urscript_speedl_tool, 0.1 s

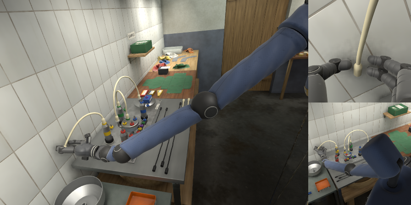R -545 566 684, -96 -4 29, 23 54 81, 33, tips 0 -29 159, 15 27 160, -15 27 160. Base. Camera 701, -5 47 88, 99 12 0

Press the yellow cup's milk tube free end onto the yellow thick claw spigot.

speedl(in_tool([-0.001, -0.001, 0.003, 0.00, 0.00, 0.00]), a=5)
rq_move(199)
set_thumb([0.000, 0.000, 0.000])
set_index([0.000, 0.000, 0.000])
set_middle([0.000, 0.000, 0.000])
set_base([0.000, 0.000, 0.00])
